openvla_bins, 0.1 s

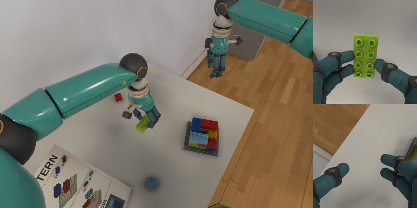R 222 -137 702, 5 67 74, 9 74 -67, 45, tips 0 -32 145, 12 31 147, -12 31 147. L -40 56 630, 8 64 77, -85 -36 39, 25, tips 0 21 145, 12 -22 146, -12 -21 146. Base. Camera 640, -5 -62 -79

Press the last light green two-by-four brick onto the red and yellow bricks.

128 128 128 128 128 128 92 128 128 128 128 128 128 128 128 128 147 130 126 126 124 123 21 128 128 128 128 128 128 128 128 128 128 128 128
